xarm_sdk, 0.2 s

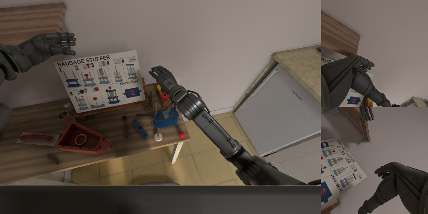R 527 14 354, 66 29 -69, 51 49 70, 81, tips 13 -10 103, 18 89 104, 3 90 105, -11 90 102, -24 88 86. L 491 259 550, 35 -90 -25, -92 -38 8, 81, tips 13 10 103, 18 -89 104, 3 -89 105, -11 -90 102, -24 -88 86. Base. Head 0 57. Camera 122 3 791, 54 0 -84, 0 -100 0
right.set_servo_cartesian([527.3, 14.5, 353.7, 134.3, 10.2, 123.8])
right.set_gripper_position(850)
right.move_thumb(12.7, -10.4, 103.3)
right.move_index(17.7, 89.0, 104.3)
right.move_middle(3.3, 89.6, 105.3)
right.move_ring(-10.5, 90.0, 102.2)
right.move_little(-23.7, 87.9, 85.7)
left.set_servo_cartesian([490.9, 258.9, 550.4, 161.1, -74.8, -49.3])
left.set_gripper_position(850)
left.move_thumb(12.6, 10.3, 103.3)
left.move_index(17.8, -89.0, 104.3)
left.move_middle(3.3, -89.5, 105.3)
left.move_ring(-10.6, -90.1, 102.1)
left.move_little(-23.7, -87.8, 85.8)
base.move(0.0, 0.0, 0.0)
head.move(0.0, 57.2)

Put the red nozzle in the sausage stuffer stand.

right.set_servo_cartesian([522.4, 21.1, 349.3, 135.6, 8.3, 124.8])
right.move_thumb(12.5, -10.3, 103.3)
right.move_ring(-10.6, 89.9, 102.2)
right.move_little(-23.7, 87.8, 85.8)
left.set_servo_cartesian([491.1, 258.4, 550.5, 161.4, -74.8, -49.7])
